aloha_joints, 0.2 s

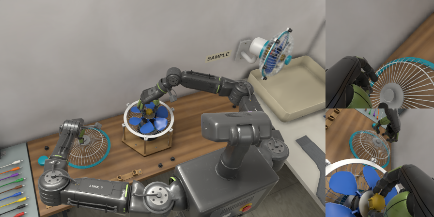R joints 87 19 -82 79 96 -61 -17, 526 47 179, 0 0 -100, 26 96 0, 29, tips 15 24 124, 24 67 125, 6 69 125, -10 40 66, -21 39 59. L joints 96 63 -112 88 82 -38 18, 566 363 92, 0 0 -100, -98 22 0, 25, tips 16 -19 107, 16 -75 108, 6 -43 74, -10 -40 66, -21 -39 59. Torso joints 401. Base. Camera -281 403 1222, 58 -31 -76, -41 -91 6
[1.677, 1.103, -1.946, 1.537, 1.435, -0.665, 0.313, 0.26, 0.016, -0.019, 0.107, 0.016, -0.075, 0.108, 0.006, -0.043, 0.074, -0.010, -0.040, 0.066, -0.021, -0.039, 0.059, 1.520, 0.323, -1.437, 1.375, 1.678, -1.056, -0.298, 0.30, 0.015, 0.024, 0.124, 0.024, 0.067, 0.125, 0.006, 0.069, 0.125, -0.010, 0.040, 0.066, -0.021, 0.039, 0.059, 0.401, 0.000, 0.000, 0.000]

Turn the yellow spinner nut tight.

[1.677, 1.103, -1.946, 1.537, 1.434, -0.665, 0.314, 0.27, 0.016, -0.018, 0.107, 0.016, -0.075, 0.108, 0.006, -0.044, 0.075, -0.010, -0.040, 0.067, -0.021, -0.039, 0.060, 1.539, 0.346, -1.472, 1.447, 1.578, -1.010, -0.076, 0.24, 0.015, 0.028, 0.124, 0.024, 0.066, 0.125, 0.006, 0.067, 0.125, -0.010, 0.040, 0.066, -0.021, 0.039, 0.059, 0.401, 0.000, 0.000, 0.000]
